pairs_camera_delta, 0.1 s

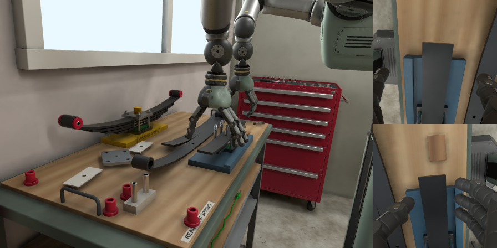R 213 -50 1076, 3 94 35, 91 12 -40, 54, tips 0 -37 145, 23 35 147, 0 35 147, -23 35 146. L 70 37 771, -7 98 20, -91 -14 40, 121, tips 0 69 147, 23 -93 137, 0 -70 148, -23 -93 136. Base. Camera 343, 5 -96 -26

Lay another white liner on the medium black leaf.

R: position x=+0 y=+0 z=+0 grip=+1 thumb thumb_x=+0 thumb_y=+1 thumb_z=+0 index index_x=+0 index_y=+0 index_z=+0 middle middle_x=+0 middle_y=+1 middle_z=+0 ring ring_x=+0 ring_y=+1 ring_z=+0 | L: position x=+0 y=+0 z=+0 grip=+5 thumb thumb_x=+0 thumb_y=+7 thumb_z=-2 index index_x=+0 index_y=-8 index_z=-6 middle middle_x=+0 middle_y=-4 middle_z=-1 ring ring_x=+0 ring_y=-8 ring_z=-7 | base forward=+0 left=+0 turn_left=+0.0
